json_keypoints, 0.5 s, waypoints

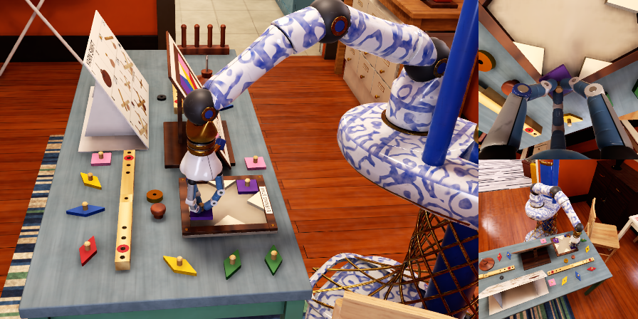R 301 533 56, 1 -1 -100, -96 29 -1, 7, tips 0 -11 145, 11 6 146, -11 6 145. Base. Camera -387 1296 834, 51 -67 -54, -78 -63 4
{"arm": {"points": [300.9, 534.2, 175.8, 314.5, 528.8, 55.9, 288.4, 536.7, 55.7], "thumb": [0.0, -10.6, 145.5], "index": [10.5, 5.9, 145.6], "middle": [-10.9, 5.7, 145.4]}, "base": [0.0, 0.0, 0.000]}

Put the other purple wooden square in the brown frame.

{"arm": {"points": [301.0, 534.0, 168.8, 311.4, 530.4, 48.9, 292.2, 536.3, 48.7], "thumb": [0.0, -4.9, 143.2], "index": [2.0, 1.1, 141.2], "middle": [-2.6, 1.2, 141.1]}}
